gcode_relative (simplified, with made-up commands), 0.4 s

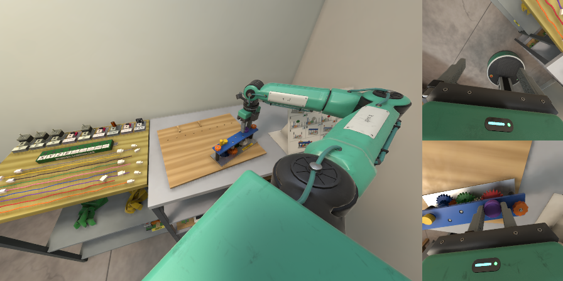R 381 -597 115, 1 -1 -100, -12 -99 1, 34. L 533 301 266, 0 0 -100, 0 -100 0, 110. Base. Head -46 44. Camera 108 -57 583, 50 -52 -69, -72 -70 0

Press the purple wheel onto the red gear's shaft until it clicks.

T1 G91 G1 X0.4 Y-1.1 Z10.4 A-0.2 B0.0 C0.0 S0.1
T2 G91 G1 X0.4 Y-1.1 Z0.1
